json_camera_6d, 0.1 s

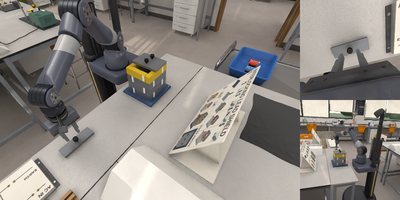R -325 142 669, 3 69 72, -62 58 -53, 40. Base. Camera 644, -3 -70 -72
{"arm": {"position": [-0.325, 0.142, 0.669], "rotation": [0.788, 0.430, -0.441, -0.616, 0.583, -0.531], "gripper": 0.040}, "base": [0.000, 0.000, 0.000]}

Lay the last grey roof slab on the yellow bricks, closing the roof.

{"arm": {"position": [-0.324, 0.145, 0.674], "rotation": [0.793, 0.425, -0.436, -0.609, 0.587, -0.534], "gripper": 0.040}, "base": [0.000, 0.000, 0.000]}
